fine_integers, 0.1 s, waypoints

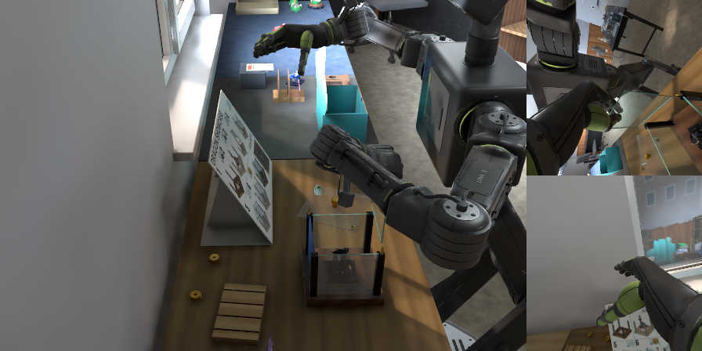R 455 -92 1277, 50 72 -47, 86 -36 35, 96, tips 15 -12 123, 21 106 124, 4 106 125, -13 107 122, -28 104 102. L 242 154 1081, -11 -57 -82, 99 -4 -10, 0, tips 15 -41 124, 24 -52 126, 5 -52 124, -10 -43 56, -22 -42 51. Camera 480 1144 1754, 1 -84 -54, -100 0 -2
45472,-9240,127743,-19143,-15784,-14250,9600,1494,-1202,12307,2112,10564,12424,394,10632,12533,-1255,10667,12163,-2815,10435,10223,24239,15380,108148,19174,19082,-7078,0,1502,-4067,12374,2391,-5169,12560,545,-5238,12445,-1041,-4326,5579,-2216,-4203,5075

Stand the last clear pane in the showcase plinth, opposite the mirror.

45508,-9186,127746,-19140,-15792,-14259,9600,1492,-1201,12307,2112,10562,12425,393,10631,12533,-1256,10666,12164,-2815,10434,10224,24240,15581,106748,19152,19044,-7105,0,2105,-8098,9909,1776,-2919,11313,445,-3638,11546,-982,-4199,5587,-2173,-4202,5066
